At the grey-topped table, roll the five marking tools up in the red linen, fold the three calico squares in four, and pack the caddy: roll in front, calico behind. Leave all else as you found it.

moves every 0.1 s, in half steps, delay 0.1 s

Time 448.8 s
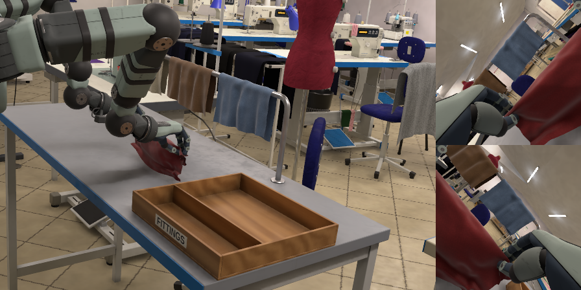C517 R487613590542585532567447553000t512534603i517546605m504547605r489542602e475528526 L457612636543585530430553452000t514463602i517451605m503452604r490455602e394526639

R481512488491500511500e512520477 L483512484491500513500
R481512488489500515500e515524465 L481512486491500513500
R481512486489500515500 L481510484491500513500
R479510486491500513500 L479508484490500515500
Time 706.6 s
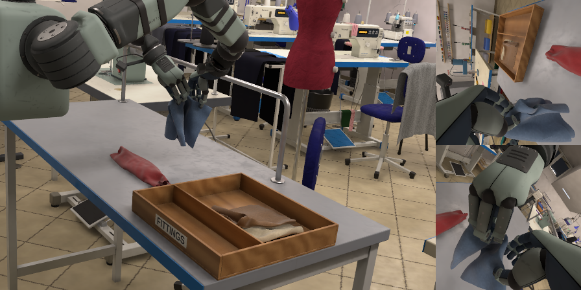C517 R497588622496600506441493580022t513525603i518558604m503560605r489557602e488508547 L485584617536584539437491577000t513465603i518452605m504453605r490457603e408486626

Ri500496500m500497500r500497500
Rt500505499i500496500m500497500r500497500
Rt500504499i500496499m500497499r500497500
Rm500497499r500497500
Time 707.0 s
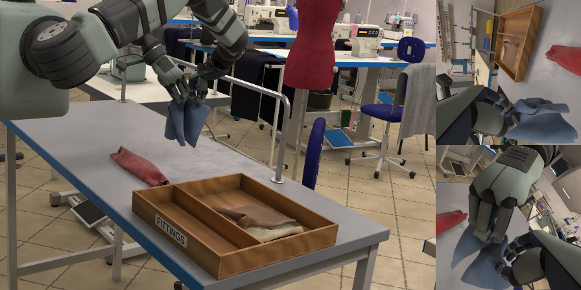C517 R497588622496600506441493580011t513531602i517553604m503557604r489554602e488508547 L485584617536584539437491577000t513465603i518452605m504453605r490457603e408486626

Rt500503500i500497500m500497500r500497500
Rt500502500i500498500
Rt500502500m500498500
Rt500503500i500497500m500497500r500498500
Rr500498500
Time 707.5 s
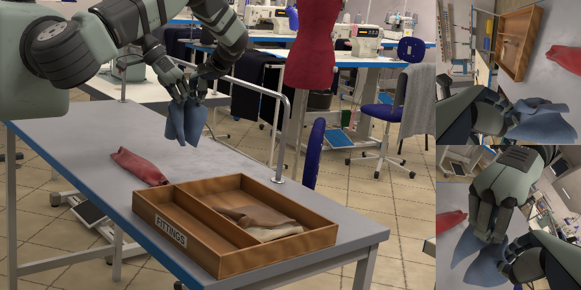C517 R497588622496600506441493580005t514534602i517550604m503553604r489551602e488508547 L485584617536584539437491577000t513465603i518452605m504453605r490457603e408486626

Rt500503499r500497500
Rt500503499i500497499m500497500r500497500
Rt500503499i500496499r500497500
hold
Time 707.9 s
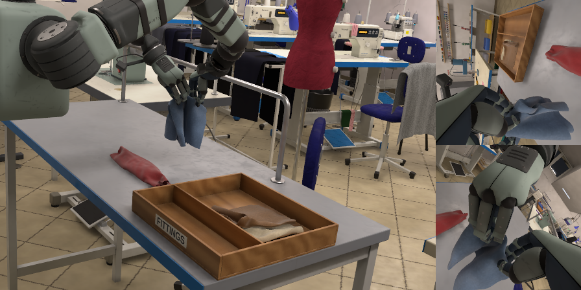C517 R497588622496600506441493580001t513536602i517549604m503550604r489548603e488508547 L485584617536584539437491577000t513465603i518452605m504453605r490457603e408486626

Rt500503499
Rt500504499i500496499m500498500r500499500
hold
Rr500499500
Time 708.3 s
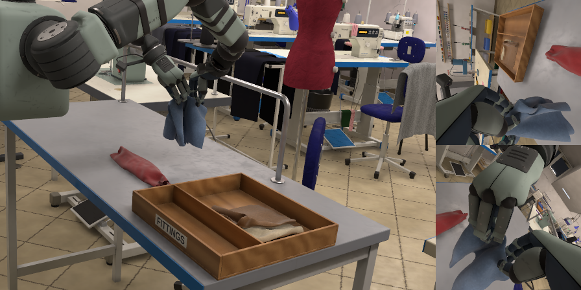C517 R497588622496600506441493580000t513536602i518548605m503549605r489546603e488508547 L485584617536584539437491577000t513465603i518452605m504453605r490457603e408486626

Rt500505498i500495498m500498499r500498500
hold
hold
hold
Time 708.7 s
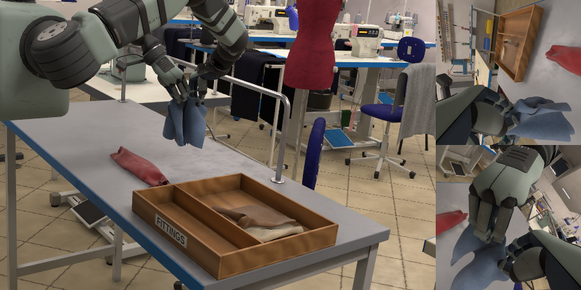C517 R497588622496600506441493580000t513536602i518548605m503548604r489544603e488508547 L485584617536584539437491577000t513465603i518452605m504453605r490457603e408486626

Rt500505499
hold
hold
hold
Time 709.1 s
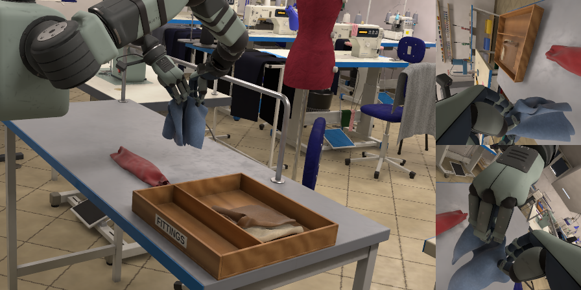C517 R497588622496600506441493580000t513536603i518548605m503548604r489544603e488508547 L485584617536584539437491577000t513465603i518452605m504453605r490457603e408486626

hold
R498496498 L498496498498498504500
R498496500502500502500 L498496498495498508500
R496494500 L498496498493500511500
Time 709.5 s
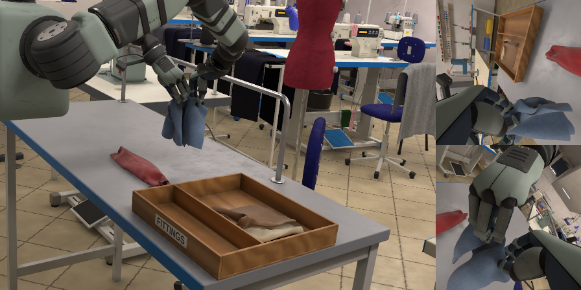C517 R497588622496600506441493580000t513536603i518548605m503548604r489544603e489508546 L485583617534586539437491577000t513465603i518452605m504453605r490457603e408486626

R498492500502500502500 L498496498490500517500
R498490502504500502500i499494499 L498494498490500519500
R498492502 L498494498490498519500
R498492500502500502500t501506498m500498500 L498496498490498519500
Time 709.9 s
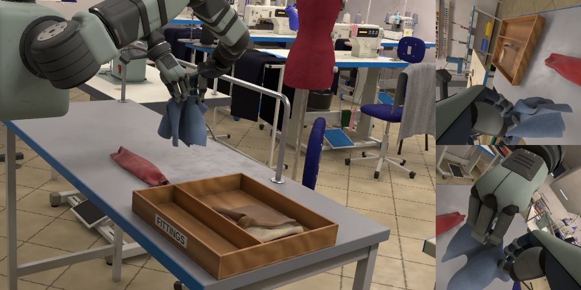C517 R497587623494600508441490580000t513536603i518548605m503548604r489544603e489508546 L484583617523592533438488578000t513465603i518453605m504453605r490457603e409486626

R498490502504500502500i500494498r500499500 L498496498490500519500
R498492502504500502500m500497500 L498496498488500517500
R498492502504500502500t501507497 L498496498488498517500
R496492502i499494498r500499500 L498494498490498519500
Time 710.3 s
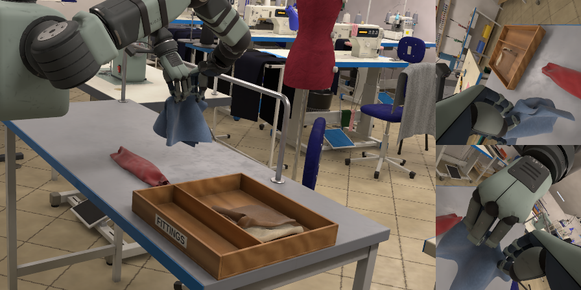C517 R497585624493599510441487580000t513535603i518547605m503547605r489543603e490508545 L484582617510596525439486578000t513465603i518453605m504453605r490457603e411488627

R496492500502500502500t501508497 L498494496490500519500
R496492500502500502500 L496496496490500515500
R498494500 L496498498493500509500
R498496500502500500500 L498498500
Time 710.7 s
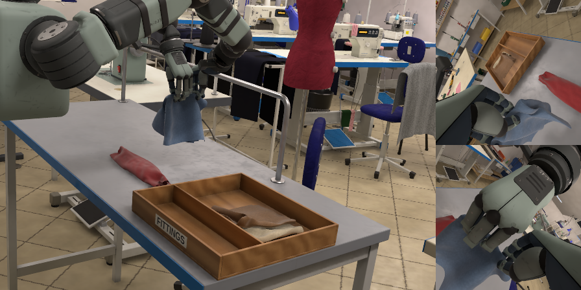C517 R496584625491599512442485580000t513536603i517547605m503546605r489543603e490508545 L483582616498598518441484579000t513465603i518453605m504453605r490458603e413490628

L498498500500500502500
hold
hold
hold
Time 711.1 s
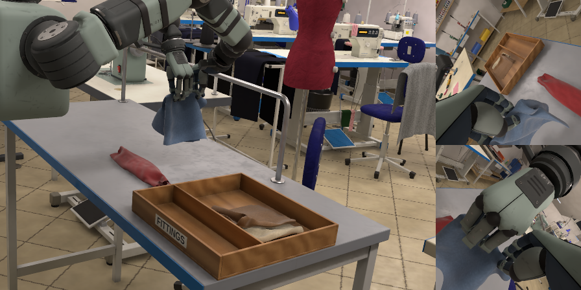C517 R496584625491599512442485580000t513536603i517547605m503546605r489543603e491508544 L483581616496598517441484579000t513465603i518453605m504453605r490458603e413490628

hold
hold
hold
hold
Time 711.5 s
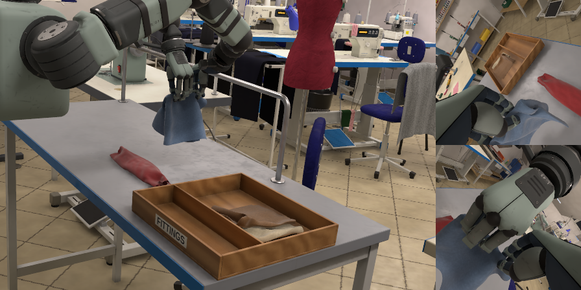C517 R496584625491599512442485580000t513536603i517547605m503546605r489543603e491508544 L483581616496598517441484579000t513465603i518453605m504453605r490458603e413490628

hold
hold
hold
hold
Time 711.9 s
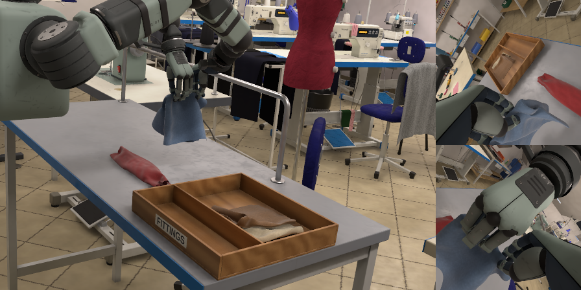C517 R496584625491599512442485580000t513536603i517547605m503546605r489543603e491508544 L483581616496598518441484579000t513465603i518453605m504453605r490458603e413490628

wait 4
B499495500
B496485500
B493472500
B490460500
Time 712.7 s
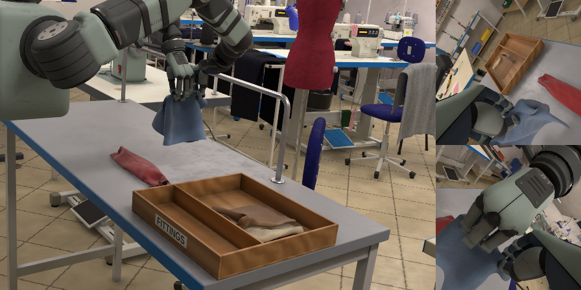C517 R497584622491599512442485580000t513536603i517547605m503546605r489543603e493508538 L484582614497599517441484579000t513465603i518453605m504453605r490458603e415490622

B488451500
B486444500
B486440500
B486440501
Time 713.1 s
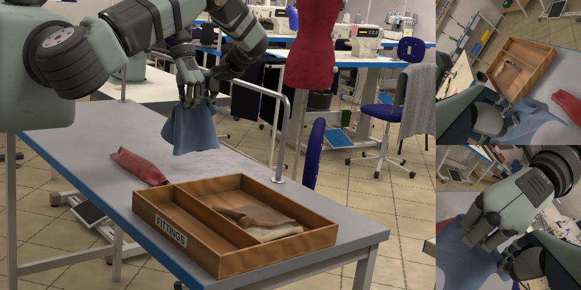C517 R507584599491599512442485580000t513536603i517547605m503546605r489543603e502508516 L493581591496598518441484579000t513465603i518453605m504453605r490458603e424490600

B486441501
B487448500
B488455500
B491464500
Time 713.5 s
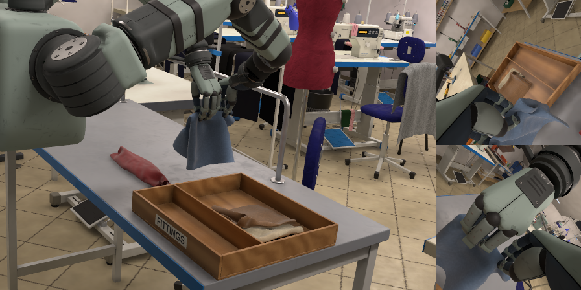C517 R516584576491599513442484580000t513536603i517547605m503546605r489542603e511508495 L503581568496598518441483579000t513465603i518453605m504453605r490458603e433490578

B494476500
B497489500
hold
hold
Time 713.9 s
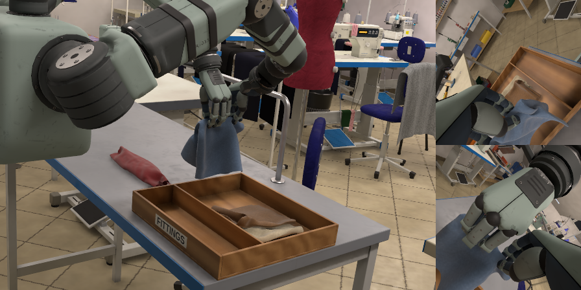C517 R520584568491599513442484580000t513536603i517547605m503546605r489542603e513509489 L506581559496598518441483579000t513465603i518453605m504453605r490458603e436491572

hold
hold
hold
hold
